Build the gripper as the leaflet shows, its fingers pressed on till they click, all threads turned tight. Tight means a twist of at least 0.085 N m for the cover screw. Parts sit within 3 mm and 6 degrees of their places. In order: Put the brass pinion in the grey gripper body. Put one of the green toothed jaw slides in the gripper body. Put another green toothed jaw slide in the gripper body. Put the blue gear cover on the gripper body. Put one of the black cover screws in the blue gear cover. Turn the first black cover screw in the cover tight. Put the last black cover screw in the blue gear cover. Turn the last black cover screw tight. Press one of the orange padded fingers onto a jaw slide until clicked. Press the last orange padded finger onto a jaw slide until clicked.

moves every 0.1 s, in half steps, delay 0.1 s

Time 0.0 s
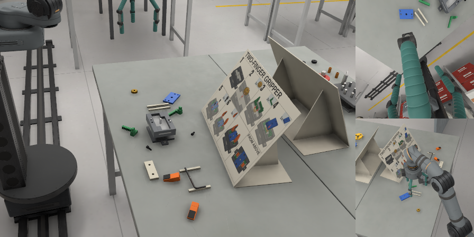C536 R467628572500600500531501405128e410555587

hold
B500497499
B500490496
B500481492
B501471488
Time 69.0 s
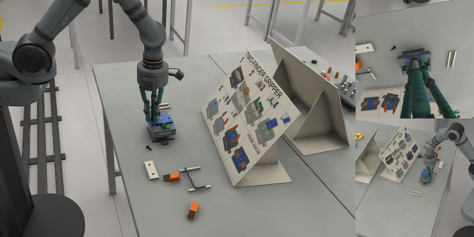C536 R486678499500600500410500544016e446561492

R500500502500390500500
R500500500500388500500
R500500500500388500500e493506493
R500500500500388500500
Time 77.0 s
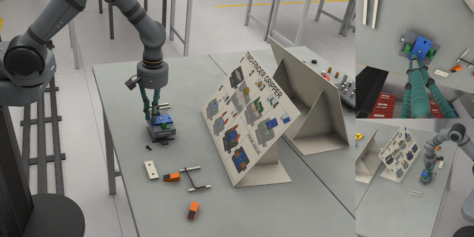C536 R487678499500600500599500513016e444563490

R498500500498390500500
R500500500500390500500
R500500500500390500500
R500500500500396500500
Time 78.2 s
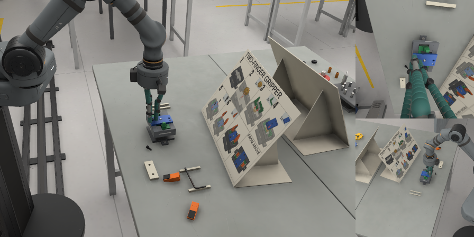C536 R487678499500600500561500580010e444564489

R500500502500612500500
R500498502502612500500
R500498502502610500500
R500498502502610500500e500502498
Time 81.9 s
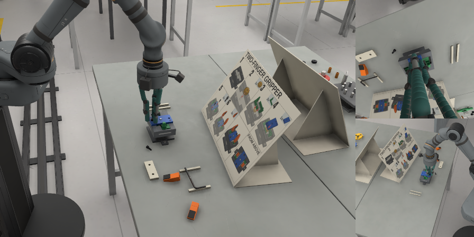C536 R486678499500600500432500573019e445561491

R499468488498462498500
R498482478494432496500
R498494472492414497500
R498498472490408497500
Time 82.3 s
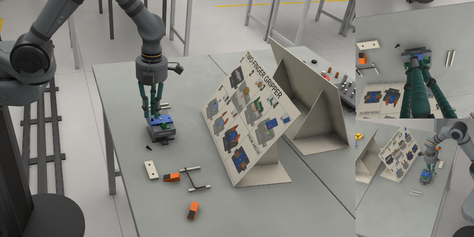C536 R486672495502600497411503545023e441558489

R498498472490408497500
R496500472490408499500
R498500472488408501500
R498500472486410501500
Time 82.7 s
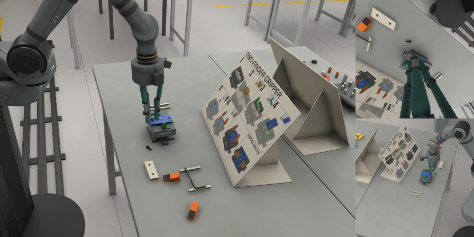C536 R486672489507600493403506477023e438557487

R498500472484410501500
R498500472484410501500
R498504472484410503500
R498512472482414503500
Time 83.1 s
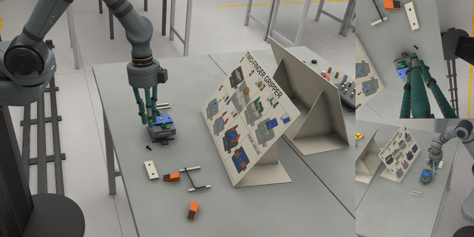C536 R485672483513599489439499421023e435556485

R500534478484430503500
R499556486490454503500
R500554494494478502500
R500536498
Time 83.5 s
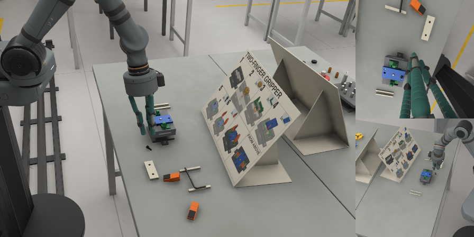C536 R485681479516598487480490402023e440560484

R500516500
hold
hold
R500500500
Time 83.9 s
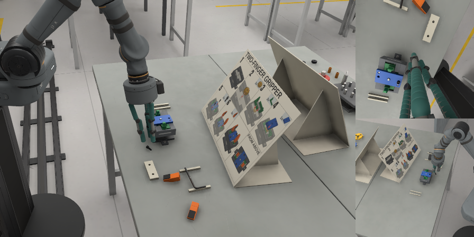C536 R485684479516598486481489402023e442562485

R500502500
R500512502
R500524504
R500532502
R500532502
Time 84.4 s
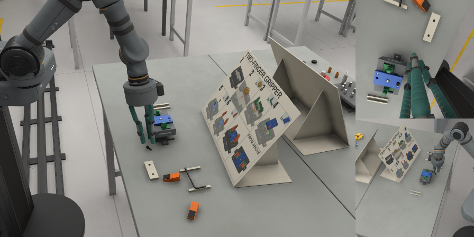C536 R485689479516598486481489403023e444565485

R500528502
R500520500
R498512500
hold
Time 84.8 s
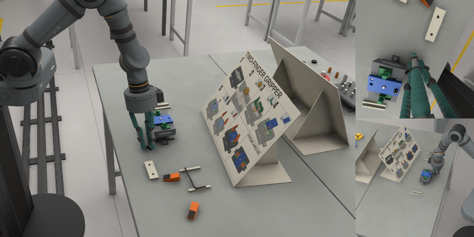C536 R485693480516598486481489403023e446568485

hold
R502498500502500500487
hold
R500500500500500500500
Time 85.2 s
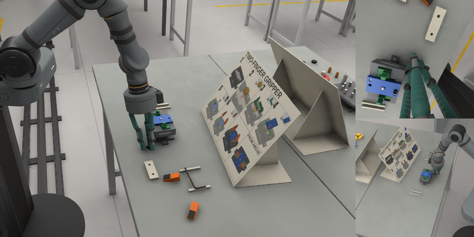C536 R485693480516598487480490402020e446568485

hold
R498500500500500500495
R500500500
hold
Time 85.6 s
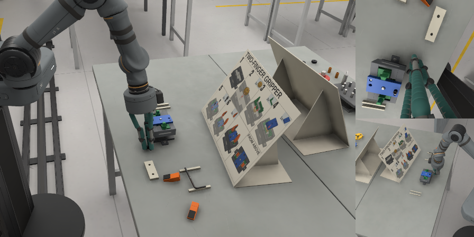C536 R485693480516598487481490402013e446568485

hold
hold
R500482500
R500460500
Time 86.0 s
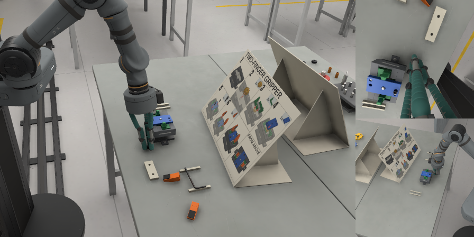C536 R485692480516598487481490402013e445567485

R500438498e465460495
R498424500e454454496
R488422503
R480438506
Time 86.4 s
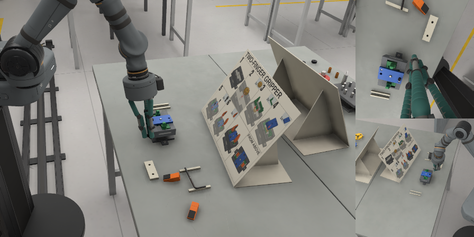C536 R484677480516598487481490402013e436557484

R478498506
R480556504
R486572503
R492558503
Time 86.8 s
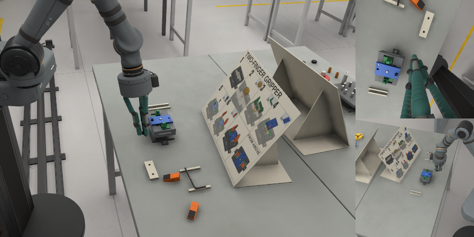C536 R480684481515598486481489402013e438560485

R494542502
R496536502
R500530500
R502526500
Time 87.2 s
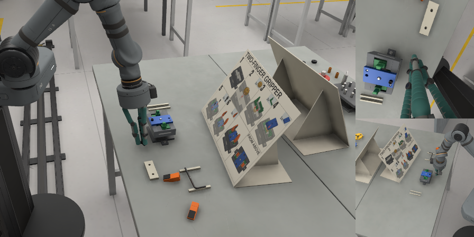C536 R479692481516598486481490402013e442566485

R500514500
R500504500
hold
hold
R500500500500500500513
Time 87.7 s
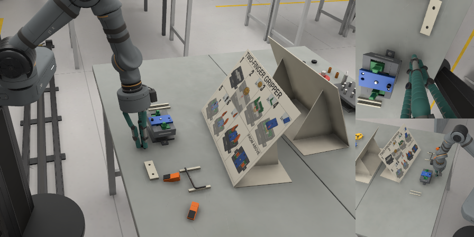C536 R479693481516598487481490402013e442567485

hold
hold
hold
hold
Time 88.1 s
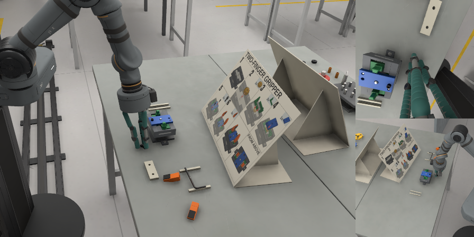C536 R479693481516598487481490402026e442567485

hold
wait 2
R500482500
R500466500498496500500
R498462500496470506500
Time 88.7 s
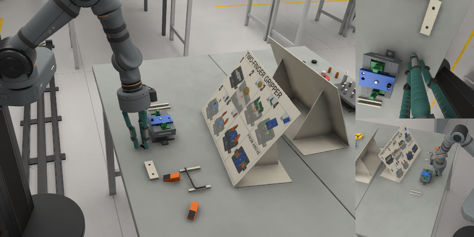C536 R479690481516598487482490402026e441564485

R498466500493442511496
R500480502491422515500
R498494502489414517500
R496502502489410515500
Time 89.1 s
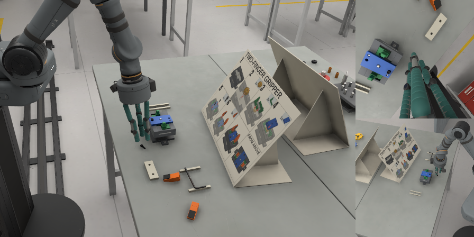C536 R479685481514598489526486405022e442559486

R496502502491406515500
R496500502493406515500
R500500502493408513500
R500500502493408513500
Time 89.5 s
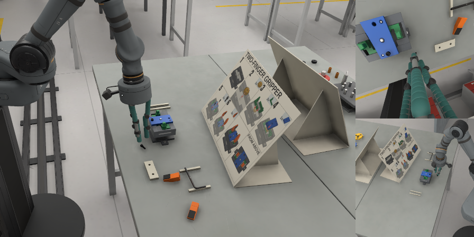C536 R478685482510599492586488451022e444559486

R498500502495406512500
R498500502497406510500
R496500500497406510500
R496500502497406510500
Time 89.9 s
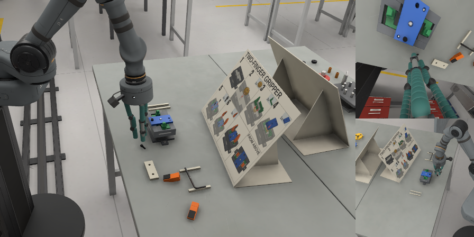C536 R478685482506600495598495519022e444559485

R498500502499406508500
R498500502501406508500
R498500502501406508500
R498500502500410506500
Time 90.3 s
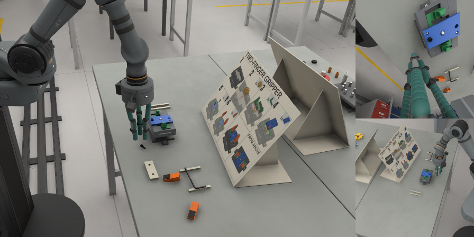C536 R477685483503600498570500572022e444561483

R498502502502418506500
R498508500502442504500
R500512500502466502500
R500510500
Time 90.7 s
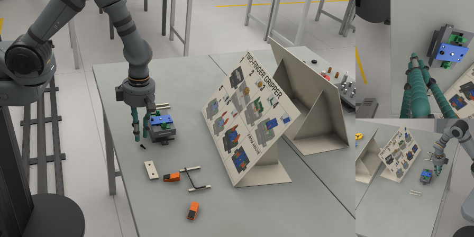C536 R477686483500600500525500597022e445562482

R500504500500496500500
hold
hold
R502516500
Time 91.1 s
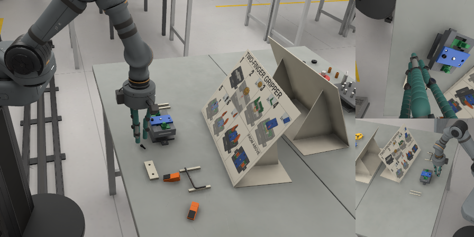C536 R477687483500600500521500598022e446563482

R504532502500502500500
R504536500
R502530500
R500518500
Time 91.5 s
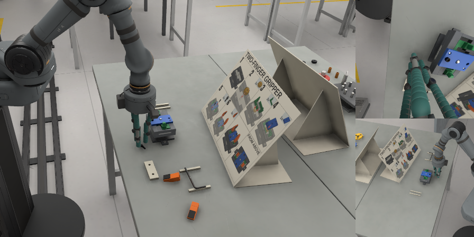C536 R478693483499600500522500598022e451567482

hold
hold
R502500500500500500488
hold
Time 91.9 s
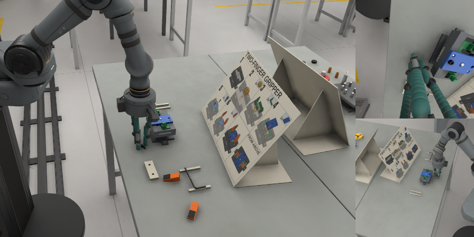C536 R478694483499600500522500598021e451567482

R500500500
hold
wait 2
R500500500500500500496
hold
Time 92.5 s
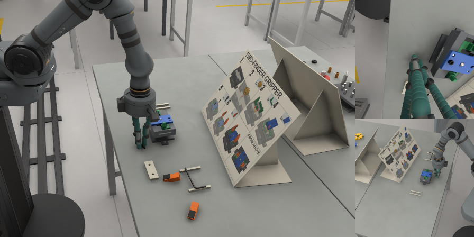C536 R478694483500600500522500598013e451567482

hold
hold
hold
R500480500
R500458500
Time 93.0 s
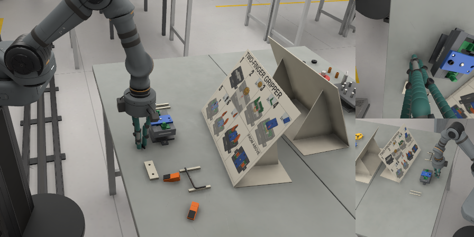C536 R478693483500600500522500597012e450566482

R500434500e449464494
R500420500500504500500e433468485
R502414500498522498500e437468491
R508422499494546496500
